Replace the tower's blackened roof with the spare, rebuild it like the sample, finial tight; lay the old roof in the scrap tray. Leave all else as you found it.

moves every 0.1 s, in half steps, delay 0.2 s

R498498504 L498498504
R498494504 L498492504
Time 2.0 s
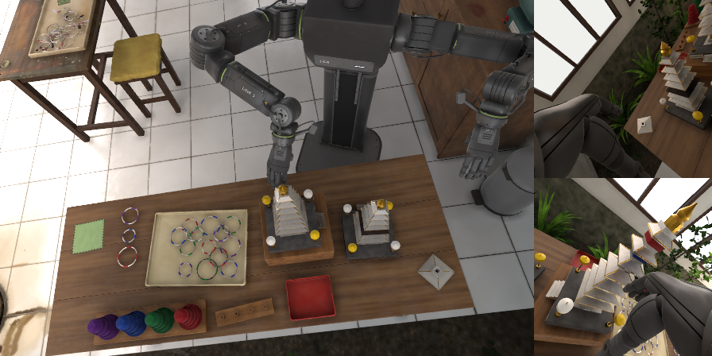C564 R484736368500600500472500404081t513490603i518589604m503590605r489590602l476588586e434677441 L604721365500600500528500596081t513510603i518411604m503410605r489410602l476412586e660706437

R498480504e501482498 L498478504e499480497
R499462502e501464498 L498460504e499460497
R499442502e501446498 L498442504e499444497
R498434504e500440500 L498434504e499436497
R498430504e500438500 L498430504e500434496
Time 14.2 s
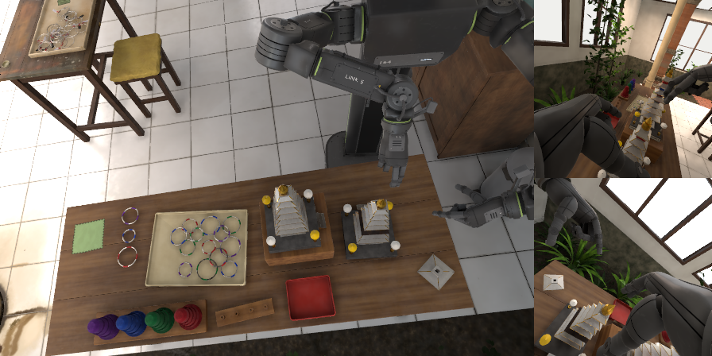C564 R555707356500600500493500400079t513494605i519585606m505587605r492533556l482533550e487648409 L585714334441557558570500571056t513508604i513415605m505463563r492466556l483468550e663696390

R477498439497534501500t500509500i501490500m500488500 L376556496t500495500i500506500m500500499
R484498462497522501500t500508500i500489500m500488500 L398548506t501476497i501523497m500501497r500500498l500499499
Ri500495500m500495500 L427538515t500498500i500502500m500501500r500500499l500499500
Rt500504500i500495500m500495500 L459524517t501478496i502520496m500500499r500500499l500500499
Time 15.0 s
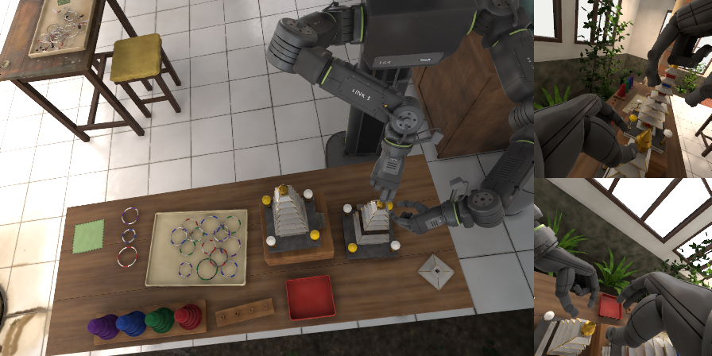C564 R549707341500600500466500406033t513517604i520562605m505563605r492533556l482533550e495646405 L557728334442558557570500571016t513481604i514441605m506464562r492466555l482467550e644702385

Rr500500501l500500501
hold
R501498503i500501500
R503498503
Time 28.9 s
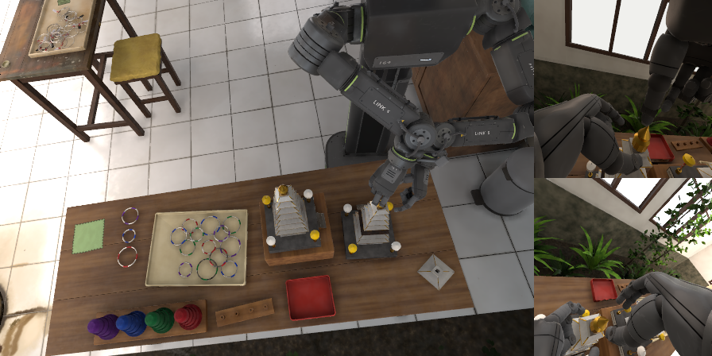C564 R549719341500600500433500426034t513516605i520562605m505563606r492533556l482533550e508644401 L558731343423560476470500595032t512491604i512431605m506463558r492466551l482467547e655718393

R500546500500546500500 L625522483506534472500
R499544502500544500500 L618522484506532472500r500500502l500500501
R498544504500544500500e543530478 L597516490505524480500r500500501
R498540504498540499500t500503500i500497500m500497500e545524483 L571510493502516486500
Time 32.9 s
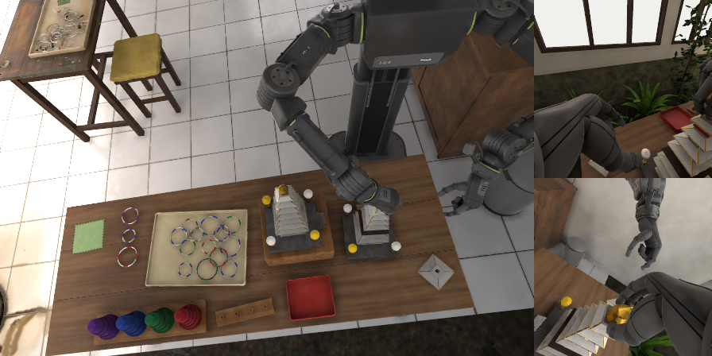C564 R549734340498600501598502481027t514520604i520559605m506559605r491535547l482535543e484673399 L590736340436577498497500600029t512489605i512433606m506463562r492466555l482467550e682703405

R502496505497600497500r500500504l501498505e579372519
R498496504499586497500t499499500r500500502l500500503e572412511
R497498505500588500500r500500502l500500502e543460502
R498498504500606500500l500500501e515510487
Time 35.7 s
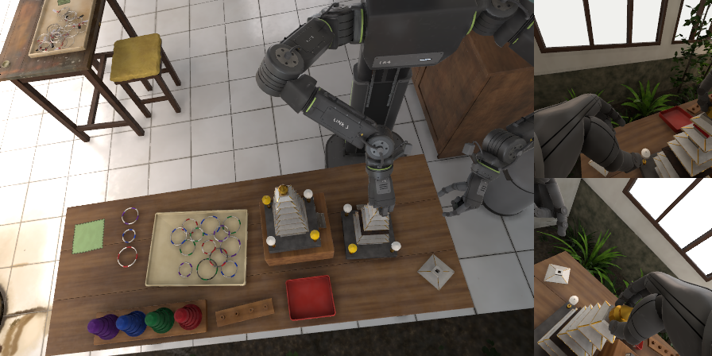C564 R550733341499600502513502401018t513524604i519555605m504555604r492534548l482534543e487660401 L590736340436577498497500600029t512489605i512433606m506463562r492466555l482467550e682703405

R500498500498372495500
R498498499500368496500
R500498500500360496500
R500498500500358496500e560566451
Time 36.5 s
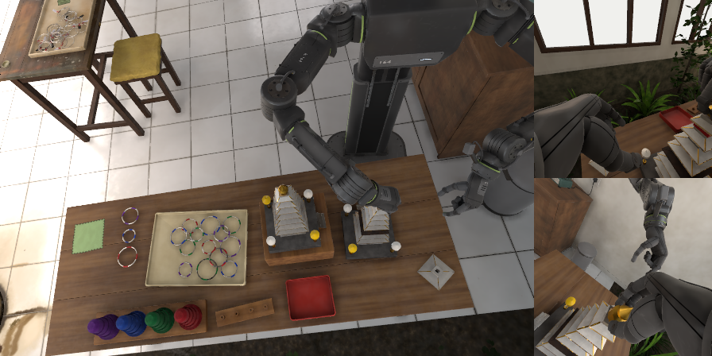C564 R549733341499600500600501504018t514524604i519555605m505555604r492535547l482535542e484683397 L590736340436577498497500600029t512489605i512433606m506463562r492466555l482467550e682703405

R504498502500450500500t500501500i499500500m500499500r501499500e566458475
R502498501499494502500t501499500i499501500m500501500
R501498503501554503500t500499500i499502500m500502500
R498498504501604503500t500499500i500503500m500503500
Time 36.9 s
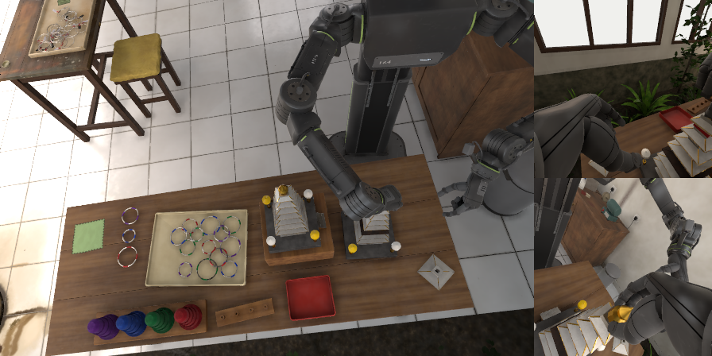C564 R549733341501600500588499548020t514522604i520555605m505554604r492535547l482535542e495680392 L590736340436577498497500600029t512489605i512433606m506463562r492466555l482467550e682703405

R497498505499634502500t499499500i500503500m500504500
R497496505498644499500t500499500m500502500
R500496504499646497500t500498500m500501500
R505496504497638497500t499498500i500501500m500501501r500499503l500499502
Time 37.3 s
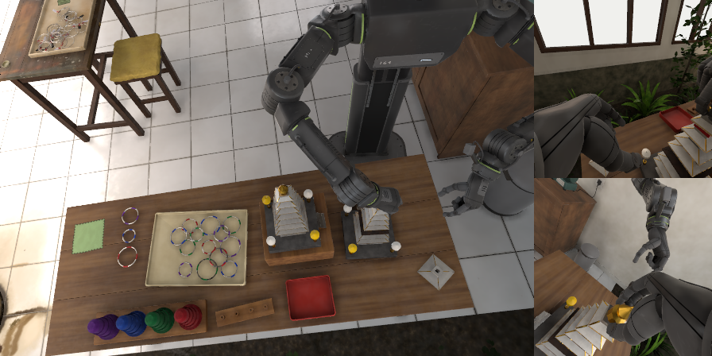C564 R549734340498600500600502498025t514520605i519558605m505558604r492535547l482535542e487675397 L590736340436577498497500600029t512489605i512433606m506463562r492466555l482467550e682703405

R505496504497618497500i501501500m501502501l501498503
R502496505499598497500r499499506l500498505e579378519
R497496505499584497500i501501500l500499503e566422510
R497498505500590500500l500500502e533472500
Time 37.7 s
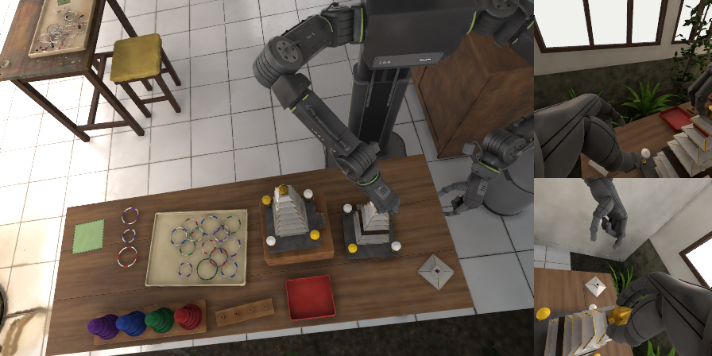C564 R550734341499600500577501436028t513519605i519559605m505559605r492534549l482534544e486657403 L590736340436577498497500600029t512489605i512433606m506463562r492466555l482467550e682703405

R497498501498608499500r500500502l501500501e510518483
R499496497496628500500r500500502l501500501e502552466
R498494495494642499500l500500501e515570452
R499494497496650500500t500505500i500496500m500495500l500500502
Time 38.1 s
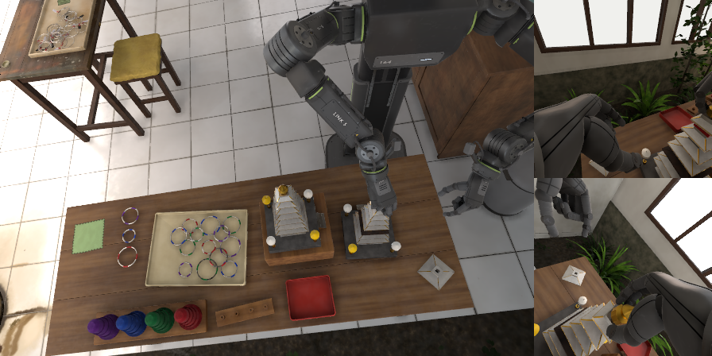C564 R550734342499600502537502407029t513518605i520560605m505560605r491534553l482533547e494648404 L591736340436577498497500600029t512489605i512433606m506463562r492466555l482467550e682703405

R499496502497652501500r500500501e602512455
R500498504499652502500t500505500m500495500e638486464
R502498505499650502500t500501500i500501501m500499500e649482474
R503496503499630502500t500506499i499499500m500498499r500500499e636486486
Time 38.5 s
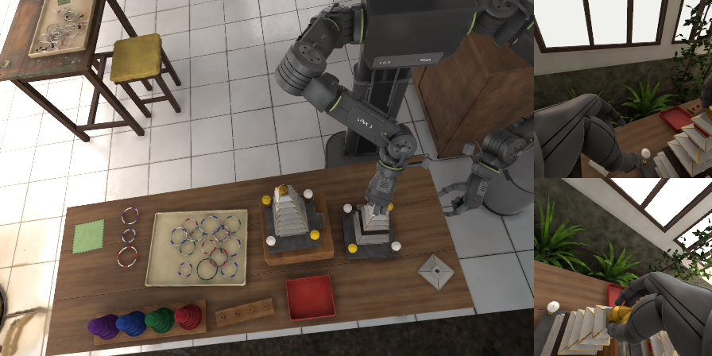C564 R549733341501600501450501413023t513521605i520557605m505556605r492534555l482533550e499656397 L590736340436577498497500600029t512489605i512433606m506463562r492466555l482467550e682703405

R501496503499586502500t501511497i499497499m500496498r500500498l500500498
Rt501513496i499494498m499494497r500500497l501500498
R498498504500516500500m499492497
Rt502511497i500495499m499490497r500500498l501501498
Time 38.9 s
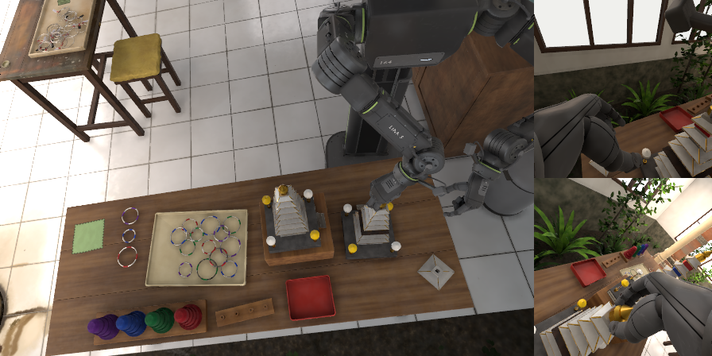C564 R550733341500600500409500458020t512524604i520556605m506557605r492534555l482533549e520653394 L591736340436576498497500600029t512489605i512433606m506463562r492466555l482467550e682703405

Rm500491497r500500498
R498498504500494500500r500500498l500500498
R498498504500458500500m500493497r500500498l500500498
R498498504500414500500
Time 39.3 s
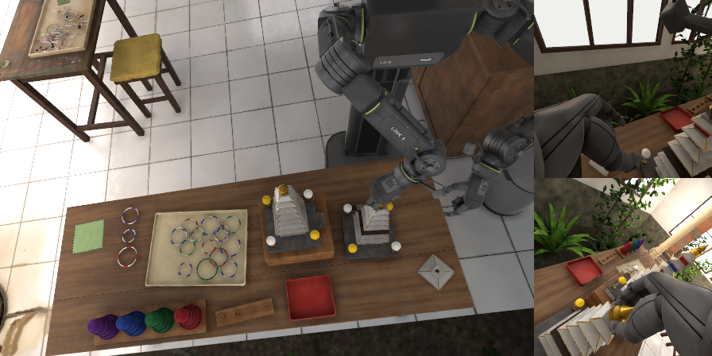C564 R550733341500600500406500465018t512524604i520555605m505555605r492534552l483533547e522653394 L590736340436577498497500600029t512489605i512433606m506463562r492466555l482467550e682703405

R498498504500376500500t501512497i499496499r500500498l500500498e403488519
R500498504501358498500e360522517
R500498504501352498500e333562518
R499498502499352497500i499495499r500501499l500501499
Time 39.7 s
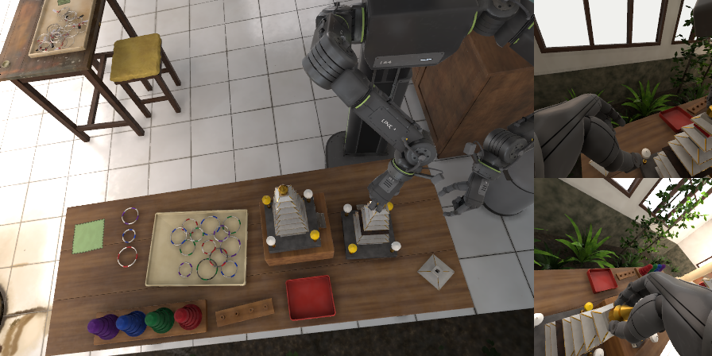C564 R550733341500600500425500434018t513524604i520555605m505555605r492533550l482533545e515650396 L591736340436576498497500600029t512489605i512433606m506463562r492466555l482467550e682703405

R499498502498352499500
R499498502498354499500e391558536
R501498503498358499500
R499498502499366497500t500512496r500501499l500501500e441566514
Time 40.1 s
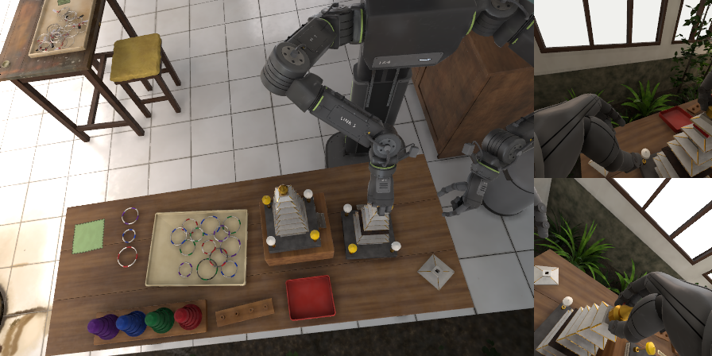C564 R549733341500600501507501400018t513524604i520555605m505555605r492534548l482534543e490659400 L590736340436577498497500600029t512489605i512433606m506463562r492466555l482467550e682703405

R500498500497370497500e454590503
R500498500497368497500
R500498500497360497500
R502498501499354497500
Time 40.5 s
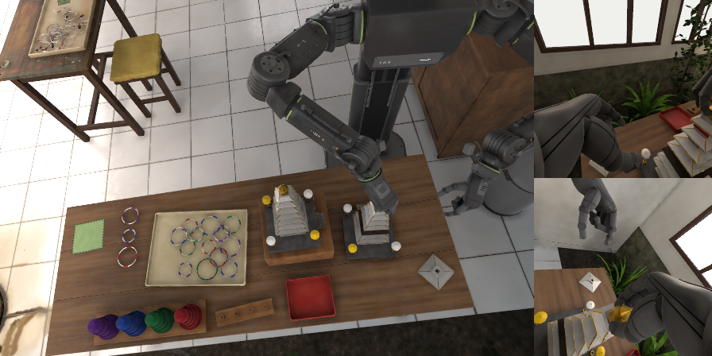C564 R549733341499600502572502431018t513524604i520554605m505555604r492535548l482535543e479668404 L590736340436577498497500600029t512489605i512433606m506463562r492466555l482467550e682703405

R501498503500360496500e565556450
R503498503500378496500t498512496m501494498r499501499
R503496503499398497500e577508456
R505498504500412500500t497511497m500495499e585482460
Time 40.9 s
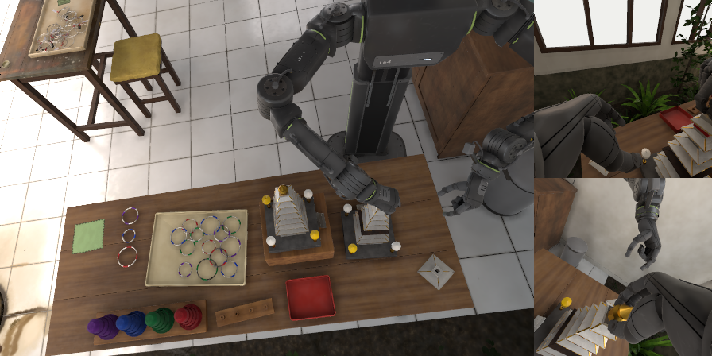C564 R549733341499600500600501500018t514524604i520555605m505554604r492535547l482535543e482683399 L590736340436577498497500600029t512489605i512433606m506463562r492466555l482467550e682703405

R503498503499432502500t499506499i499498499m500497499e579458468
R503496503499456502500t501500500i500501500m499500500r501499500e561456477
R501496503499506502500t501500500m500501500
R501498503501564503500t500499500i500502501m500502500
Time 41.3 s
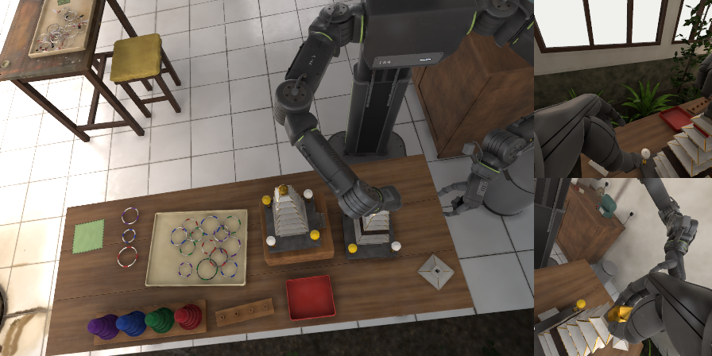C564 R549733341501600500589499545019t514523604i520555605m505554605r491536547l482535543e493682392 L590736340436577498497500600029t512489605i512433606m506463562r492466555l482467550e682703405

R498498504501610503500t499499500i500503500m500503500
R497498505499636502500t499498500i500504500m500504500
R497496505500644500500
R502496505498646499500r500500501
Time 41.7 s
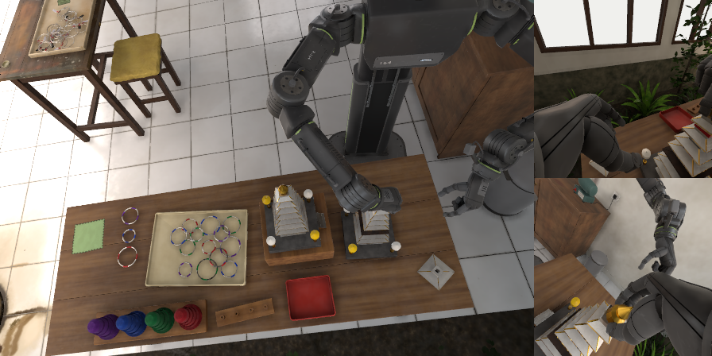C564 R550733340499600500599501514024t514520605i520558605m505557605r492535547l482535543e490676395 L591736339436577498497500600029t512489605i512433606m506463562r492466555l482467550e682703405

R504498506499634497500t499499500m500501500r500498502l500500502
R505496504497614497500m500501500r500499505l500498504e572358526
R500496504497594497500t499499500l501497504e576388517
R497496505499584497500m500501500r500500503l501499504e562428509
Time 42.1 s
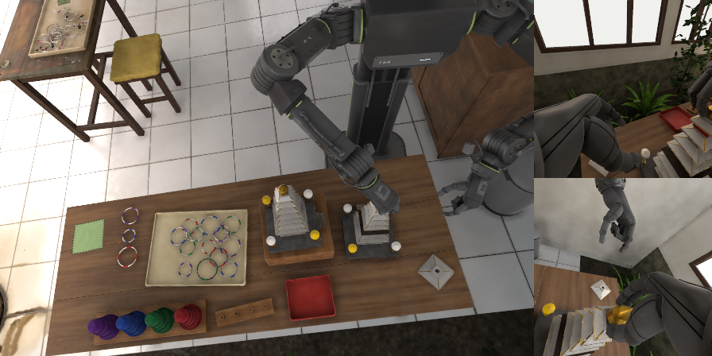C564 R550734341498600501580502440028t514519605i520560605m505559605r492534549l482535544e484662403 L590736340436577498497500600029t512489605i512433606m506463562r492466555l482467550e682703405

R497498505500592500500l501500503e530480496
R498498504498612499500r499500502l500500502e507524479
R499496497496632500500i500501500e504558462
R500494496494644499500t500501500i500499500r500500503l500500501e523568449
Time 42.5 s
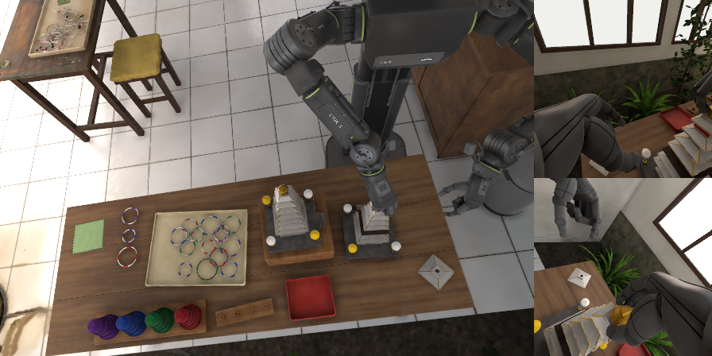C564 R550733341499600502548502412029t513518605i520560605m505560605r492534552l482533548e494647405 L591736340436576498497500600029t512489605i512433606m506463562r492466555l482467550e682703405

R499494497496650500500t500506500i500495500m500496500r500500502
R501498503497650501500e612504457
R500498504499652502500i500495500m500496500e640484468
R500498504499650502500t500502499i500499500m500501500e653480478
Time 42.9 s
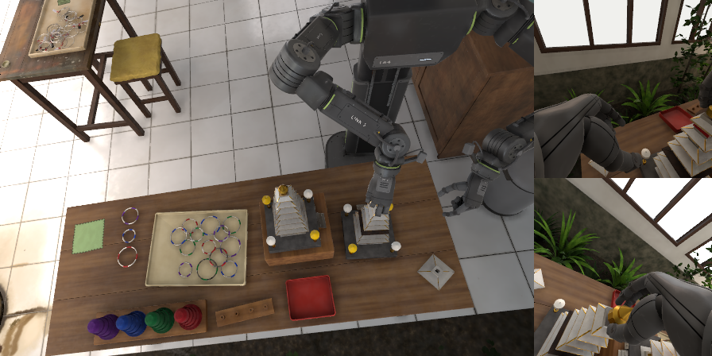C564 R549733341500600501476501403027t513520605i520559605m505560605r492534555l482533550e496656399 L590736340436577498497500600029t512489605i512433606m506463562r492466555l482467550e682703405

R501496503499622502500t500506498i500498499m500499499r500500499l500500499e627488488
R503496503499578502500t501511497i499496499m500497499r500500498l500500498
Rt502513496i499494498m500495498r500500497
R498496504500512500500t502511497m500494498l501500498
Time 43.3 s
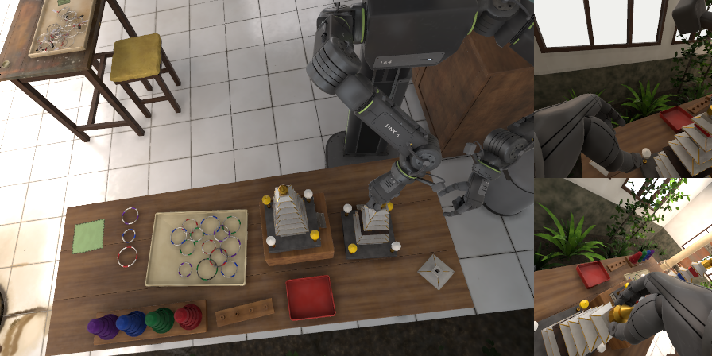C564 R549733341500600500413500450021t512522604i520555605m505557605r492534555l482533550e517653394 L591736340436577498497500600029t512489605i512433606m506463562r492466555l482467550e682703405

Ri499493498m500493498r500500498l501501498
Rr500500498
Rr500500498l500500498
Rr500500498l500500498
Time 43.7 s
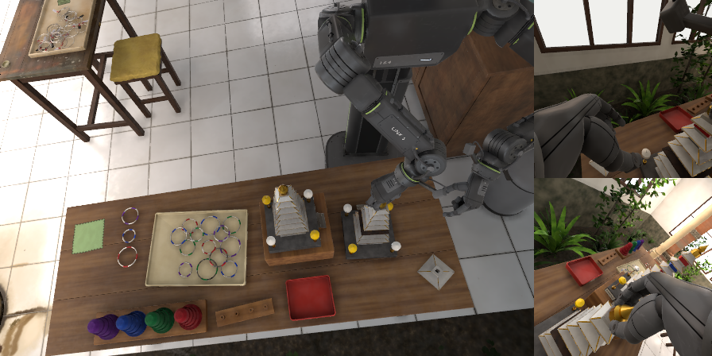C564 R550733341500600500406500465018t512525604i520555605m505556604r492534552l482533547e522653394 L590736340436577498497500600029t512489605i512433606m506463562r492466555l482467550e682703405

hold
R497496503r500500498l500500498
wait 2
R497496503500454500500
R497498503500408500500r500501499l500501499
R497496505500370500500e393490521
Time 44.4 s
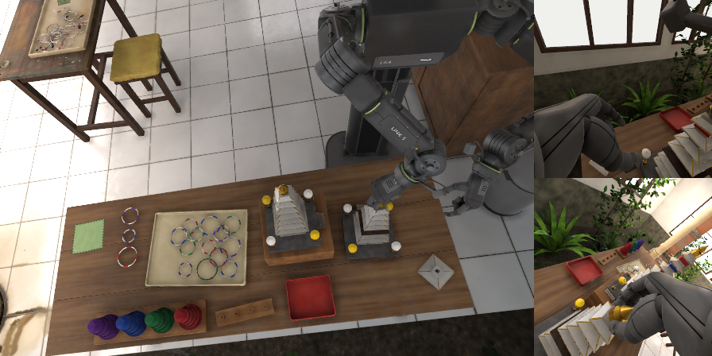C564 R550733341500600500407500464018t513525604i520554605m505556605r492533548l482534544e522653394 L591736340436577498497500600029t512489605i512433606m506463562r492466555l482467550e682703405

R497498505501356498500e356526517
R497498505501352498500e331564519
R497498503499350497500t498511497i499495499r500501499l500501500
R496498505498350499500
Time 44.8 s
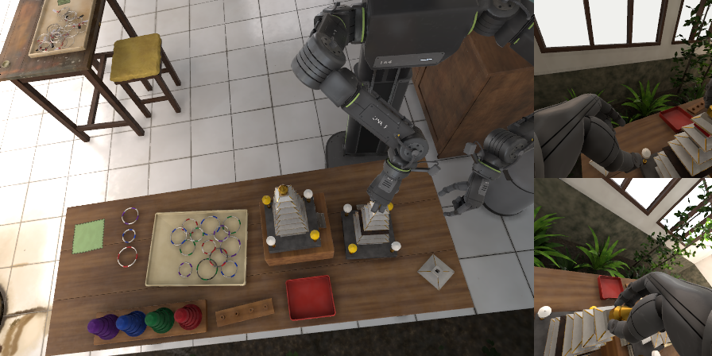C564 R550733341500600501441500420018t515524604i520554605m505555605r492534548l482535543e509651397 L591736340436576498497500600029t512489605i512433606m506463562r492466555l482467550e682703405

R497498505498352499500e391560536
R497498503498356499500
R497498501499364497500e438574515
R496498498497366497500
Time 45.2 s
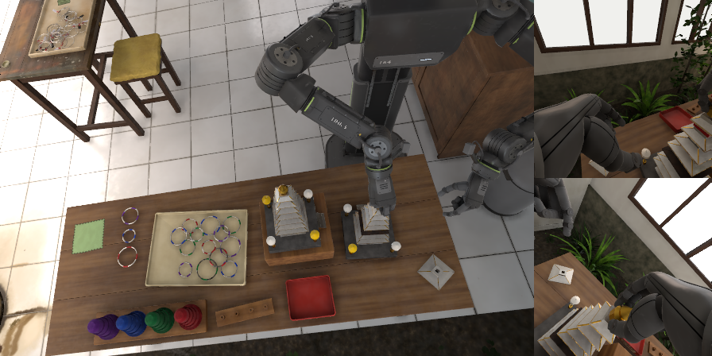C564 R550733341499600502519502402017t515525604i520554605m505556605r492535547l481535543e486661402 L590736340436577498497500600029t512489605i512433606m506463562r492466555l482467550e682703405

R496498498498364495500
R496498498500358496500t497511497r499501500
R498498499501354494500
R500498500501364494500e565560449
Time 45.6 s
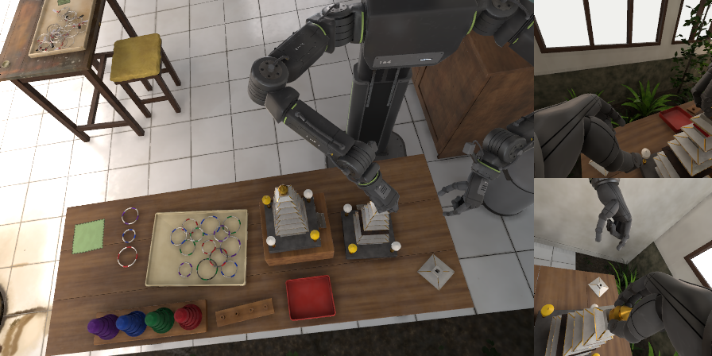C564 R549733341497600500586503449018t515525604i520554605m505556605r492535547l481535543e478673403 L590736340436577498497500600029t512489605i512433606m506463562r492466555l482467550e682703405

R500498500501384494500
R502498501502404496500e577512456
R504498502502416496500t496509497m500495498e585476460
R504498502503436499500t498504499i500498499m500498499e578454470
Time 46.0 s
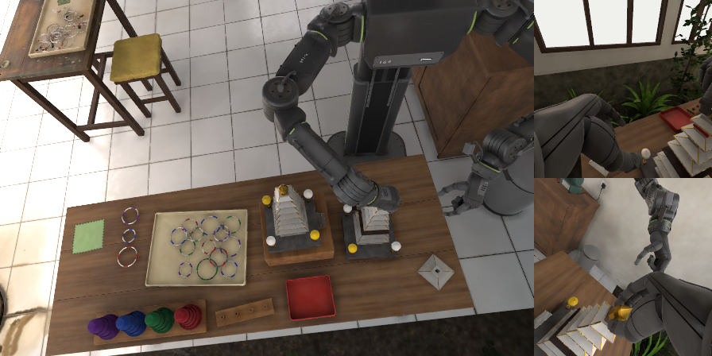C564 R549733341499600499598501518018t515525604i520554605m505556605r491536547l481536543e485684397 L590736340436577498497500600029t512489605i512433606m506463562r492466555l482467550e682703405

R503496499t501500500i500501500m500501500
R503496499500514500500t501499500i500502500e505462504
R502498501499570502500t500499500i500502500m500502500
R498498504500616500500t499499500i500502500m500503500
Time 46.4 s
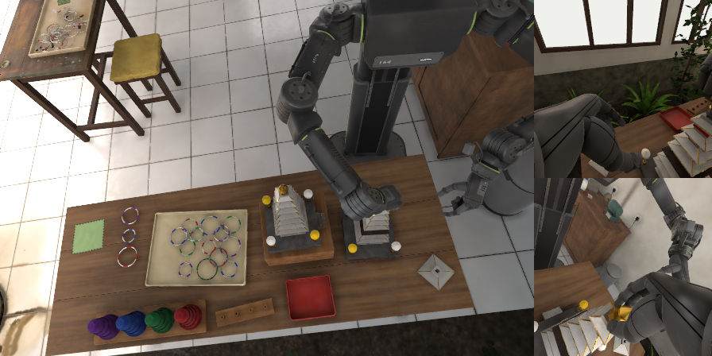C564 R549733341500600500587500549020t516523605i520555605m505556604r491536547l481536543e495679392 L590736340436577498497500600029t512489605i512433606m506463562r492466555l482467550e682703405

R497498505500638500500t499498500i500503500m500504500e415456556
R497496505499646497500t499497499i500503500m500502500e433444555
R502496505497646497500t499498500
R506496505497632497500t499498500i500502500r500499504l500499503e535370534
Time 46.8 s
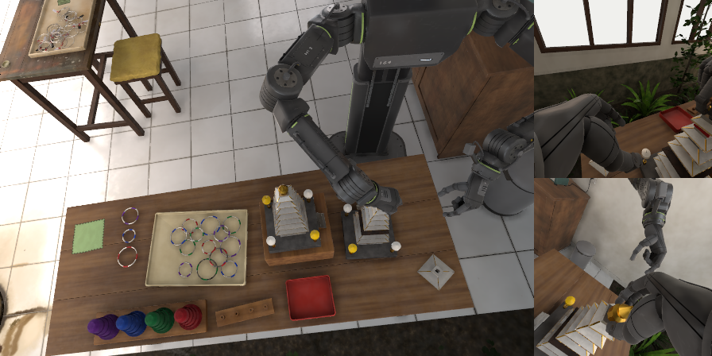C564 R549733340498600500600502492026t515521605i520558605m505560605r491536547l481536543e486673397 L590736340436577498497500600029t512489605i512433606m506463562r492466555l482467550e682703405

R506496505497610497500t498499500r500499503e575360524
R502496505499592497500m500500501r500498506l500499503e578390516
R497496505499584497500m500501501r500500503e558434509
R497498505501596498500r500500503l501498503e526484496
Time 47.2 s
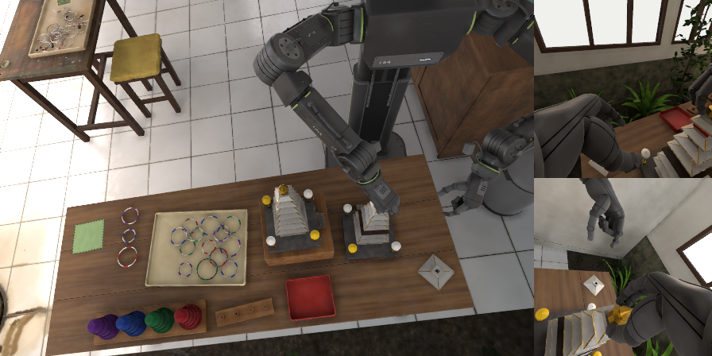C564 R550733341499600500570501429029t514519604i520561605m505560605r491535550l481535546e487655404 L590736340436577498497500600029t512489605i512433606m506463562r492466555l482467550e682703405

R497498501498614499500e508528477
R499496497496634498500r500499502l501499502e505560460
R500494496494644499500i500499500m500498500r500499502l500500502e522574446
R501494498496650500500t500504500i500495500m500495500
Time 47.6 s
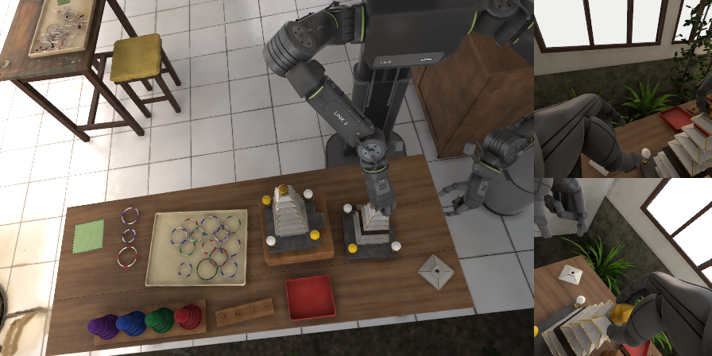C564 R549733342499600502524502403030t513518604i520561605m505561605r491534554l482533549e493648404 L590736340436577498497500600029t512489605i512433606m506463562r492466555l482467550e682703405

R501498503497652501500m500495500l500500501e611508454
R500500504499652502500i500495500m500495500e650474470
R500498504499650502500t500501500i499500500m500499500e660470481
R501494503499618502500t500505499i499499499m500498499r500501499l501500499e628484489
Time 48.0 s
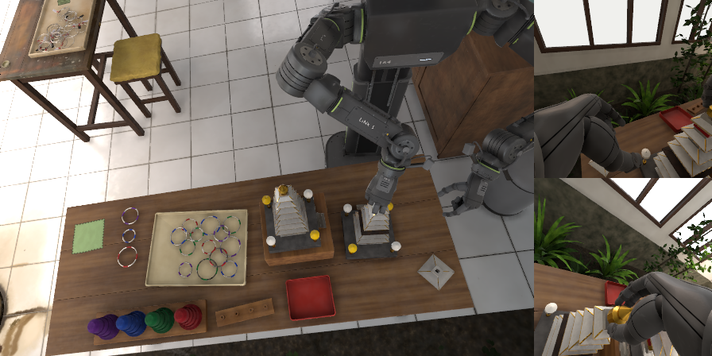C564 R549733341501600501445501416023t513521604i520556605m505556605r491533555l482533550e500657397 L590736339436577498497500600029t512489605i512433606m506463562r492466555l482467550e682703405

R503494503499572502500t501510498i499497499m500496498r500500497l501500498
Rt501512497i500495499m500495498
R498498504500510500500t501510497m500493497r500500498l501500498
Rt501507498i500494499r500500498l501500498
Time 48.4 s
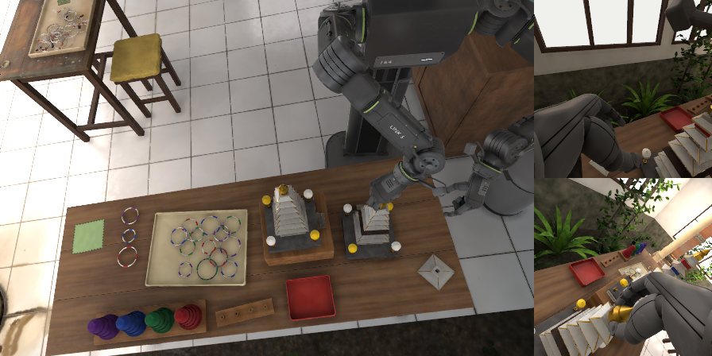C564 R550733341500600500407500462020t513524604i519556605m505556605r491534554l482533549e520652394 L591736340436576498497500600029t512489605i512433606m506463562r492466555l482467550e682703405

Rt501506499i499496499r500500498
R498498504500488500500m499494498r500500498l500500498
R498498504500446500500t500508498r500500498l500500498
R498498504500402500500r500500498e427486515
